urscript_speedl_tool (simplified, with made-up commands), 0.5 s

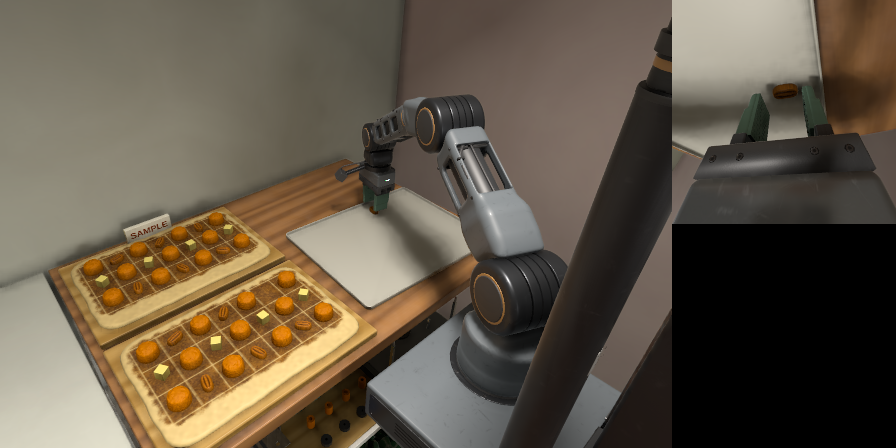R 114 630 1054, 1 100 0, -47 1 88, 43. Base. Camera 670, 1 56 83, 100 -1 0

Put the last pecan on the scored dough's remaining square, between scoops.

speedl(in_tool([0.002, 0.002, 0.040, 0.00, 0.00, 0.00]), a=5)
rq_move(139)
set_base([0.000, 0.000, 0.000])
